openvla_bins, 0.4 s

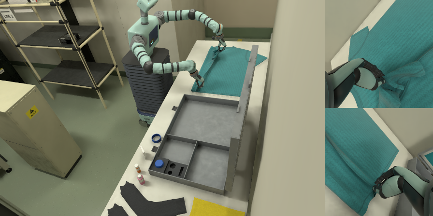R 279 -169 1764, -7 65 76, 93 32 -20, 0, tips 16 38 102, 17 50 105, 3 43 103. L 506 -510 2032, -21 60 77, -91 -42 8, 0, tips 14 -37 103, 19 -47 106, 6 -44 104. Base. Camera 1173, -17 -71 -68

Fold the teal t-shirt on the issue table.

138 136 131 128 128 128 0 128 128 128 128 128 128 128 128 128 145 144 134 130 125 131 0 128 128 128 128 128 128 128 128 128 128 128 128
